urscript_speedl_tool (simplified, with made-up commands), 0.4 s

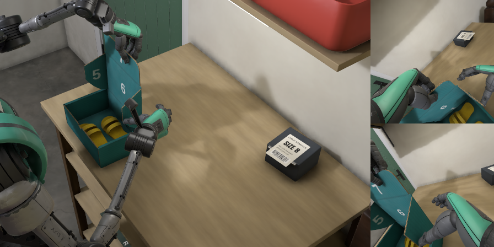R -118 1021 1130, -47 49 73, 84 0 54, 93, tips 15 -8 124, 21 100 125, 4 100 125, -12 101 122, -28 100 105. L -155 882 1213, -4 100 -1, -89 -4 -45, 0, tips 15 -39 124, 20 -52 125, 4 -50 126, -13 -48 122, -27 -49 109. Base. Camera 1978, 0 68 73, 100 0 0

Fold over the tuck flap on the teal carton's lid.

right: speedl(in_tool([0.054, 0.043, 0.093, -0.31, -0.01, 0.18]), a=5)
right: rq_move(23)
right: set_thumb([0.000, 0.000, 0.000])
right: set_index([0.000, 0.000, 0.000])
right: set_middle([0.000, 0.000, 0.000])
right: set_ring([0.000, 0.000, 0.000])
right: set_little([0.000, 0.000, 0.000])
left: speedl(in_tool([0.000, 0.000, 0.000, 0.00, 0.00, 0.00]), a=5)
left: rq_move(255)
left: set_thumb([-0.003, -0.002, 0.001])
left: set_index([0.000, 0.000, 0.000])
left: set_middle([0.000, 0.000, 0.000])
left: set_ring([0.000, 0.000, 0.000])
left: set_little([0.000, 0.000, 0.000])
set_base([0.000, 0.000, 0.000])
